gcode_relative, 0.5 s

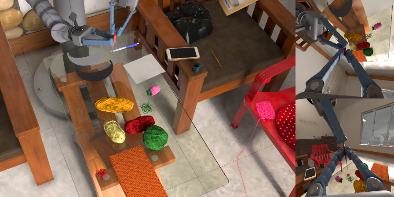R 489 -41 288, 84 49 23, 47 -87 16, 5. L 494 -23 332, 19 -42 -89, 72 67 -17, 6. Camera 1523 -622 1465, -48 37 -80, 56 83 4

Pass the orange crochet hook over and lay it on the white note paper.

T1 G91 G1 X0.0 Y0.0 Z0.0 A0.0 B0.0 C0.0 S0.0
T2 G91 G1 X0.0 Y0.0 Z0.0 A0.0 B0.0 C0.0 S28.0
